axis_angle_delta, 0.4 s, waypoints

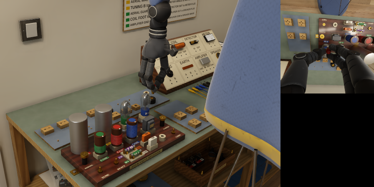R 546 -86 196, -1 2 -100, -1 100 2, 3, tips 0 -15 176, 15 13 178, -15 8 177. Base. Camera -166 665 670, 65 -62 -44, -68 -73 4

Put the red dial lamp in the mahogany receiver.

position: -7.4 3.0 -7.1; rotation: -0.88 -0.40 -0.26 1.1; gripper: 0.0; thumb: 0.0 1.0 -0.5; index: 0.0 -1.1 -0.4; middle: 0.0 -0.5 -0.2
base: 0.0 0.0 0.0
